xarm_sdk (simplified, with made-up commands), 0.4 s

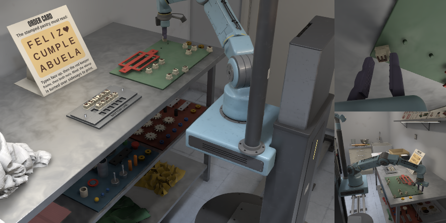R 636 -354 892, -1 0 -100, -66 75 1, 27. Base. Camera -457 1304 1739, 46 -70 -55, -84 -54 -1
arm.set_servo_cartesian([636.0, -353.9, 891.6, 179.6, -0.4, -138.5])
arm.set_gripper_position(319)
base.move(0.0, 0.0, 0.0)

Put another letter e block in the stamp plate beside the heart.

arm.set_servo_cartesian([638.6, -356.5, 880.5, 179.6, -0.3, -138.5])
arm.set_gripper_position(259)
